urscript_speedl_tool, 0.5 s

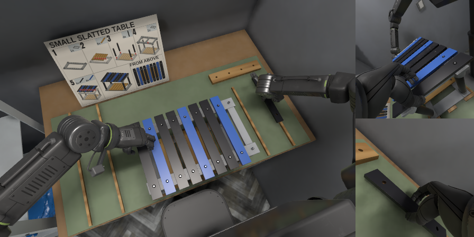R 419 806 438, 0 100 0, 94 0 34, 25, tips 13 20 104, 20 57 106, 6 57 105, -8 34 53, -18 33 48. L -98 589 146, 6 100 -7, -94 3 -34, 36, tips 13 -15 105, 20 -64 105, 5 -63 105, -9 -34 52, -19 -33 47. Base. Camera 847, 2 92 38, 100 -2 0

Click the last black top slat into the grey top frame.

speedl(in_tool([0.000, 0.000, -0.001, 0.00, 0.00, -0.03]), a=5) # right
rq_move(224) # right
set_thumb([0.000, 0.002, -0.001]) # right
set_index([0.000, -0.002, -0.001]) # right
set_middle([-0.001, -0.003, -0.002]) # right
set_ring([0.000, 0.000, -0.006]) # right
set_little([0.000, 0.000, -0.007]) # right
speedl(in_tool([0.039, 0.030, 0.019, -0.19, -0.13, -0.02]), a=5) # left
rq_move(140) # left
set_thumb([0.000, 0.000, 0.000]) # left
set_index([0.000, 0.000, 0.000]) # left
set_middle([0.000, 0.000, 0.000]) # left
set_ring([0.000, 0.000, 0.005]) # left
set_little([0.001, -0.001, 0.002]) # left
set_base([0.000, 0.000, 0.000])
